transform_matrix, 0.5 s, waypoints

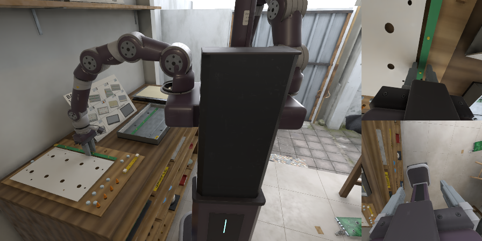R 334 -103 267, 0 0 -100, 0 -100 0, 94. L 97 643 30, 0 -1 -100, 97 -25 0, 25. Base. Camera -628 131 637, 87 6 -50, 6 -100 -1
right matrix: 1.000 0.000 -0.001 0.334 0.000 -1.000 -0.002 -0.103 -0.001 0.002 -1.000 0.267; gripper: 0.094
left matrix: 0.246 0.969 0.001 0.097 0.969 -0.246 -0.009 0.643 -0.009 0.003 -1.000 0.030; gripper: 0.025
base: 0.000 0.000 0.000

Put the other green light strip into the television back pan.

right matrix: 1.000 0.000 -0.001 0.334 0.000 -1.000 -0.001 -0.103 -0.001 0.001 -1.000 0.267
left matrix: 0.246 0.969 0.001 0.098 0.969 -0.246 -0.007 0.643 -0.006 0.003 -1.000 0.028; gripper: 0.000
